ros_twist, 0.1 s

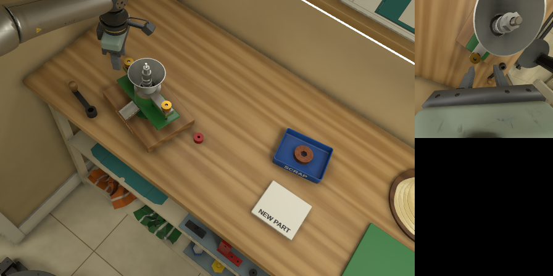R 710 87 177, -1 2 -100, -87 -50 0, 43. Base. Camera 225 -476 1052, 44 23 -87, 60 -79 10

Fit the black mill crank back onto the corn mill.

twist: {linear: {x: -0.091, y: 0.012, z: -0.056}, angular: {x: 0.10, y: 0.05, z: 1.90}}
gripper: {position: 0.043}
cmd_vel: {linear: {x: 0.000, y: 0.000}, angular: {z: 0.00}}
